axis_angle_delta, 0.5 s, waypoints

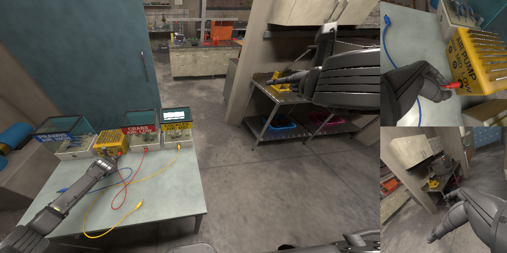R 445 -319 530, 87 16 -47, 13 -99 -10, 81, tips 13 -10 103, 18 89 104, 3 90 105, -11 90 102, -24 88 86. L 610 356 39, 77 -32 -55, 0 -86 50, 10, tips 12 -23 104, 13 -55 106, 5 -37 62, -8 -33 54, -18 -33 48. Base. Camera 135 -11 684, 72 -10 -68, -13 -99 0

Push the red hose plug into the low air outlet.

right position: 0.0 0.0 0.0; rotation: -0.74 -0.67 0.02 0.1
left position: 0.0 0.0 0.0; gripper: 0.0; thumb: 0.0 -0.6 0.0; index: 0.1 1.1 -0.1; middle: -0.1 0.0 0.0; ring: 0.0 -0.1 0.1; little: 0.0 0.0 0.2
base: 0.0 0.0 0.0
